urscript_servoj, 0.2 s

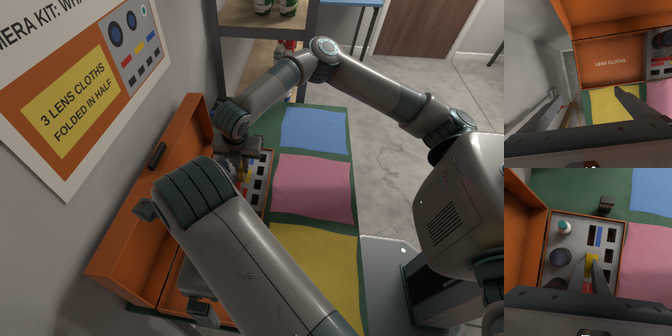R joints 113 14 -106 77 -74 98 -31, 667 -104 863, 0 -26 -97, -100 0 0, 15. L joints 130 38 -110 81 -60 101 -139, 622 284 1019, 0 0 -100, 0 -100 0, 128. Torso joints 463. Base. Camera 535 423 1503, 12 -64 -76, -99 -16 -2
servoj([1.9651, 0.2437, -1.8574, 1.3511, -1.2934, 1.7054, -0.5363]) # right
rq_move(224) # right
servoj([2.2741, 0.6549, -1.9178, 1.4178, -1.0510, 1.7577, -2.4262]) # left
rq_move(0) # left
set_torso([0.463])
set_base([0.000, 0.000, 0.0000])

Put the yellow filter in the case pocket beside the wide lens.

servoj([1.9559, 0.2464, -1.8611, 1.3620, -1.3004, 1.6945, -0.5282]) # right
rq_move(228) # right
set_base([0.000, 0.000, -0.0001])
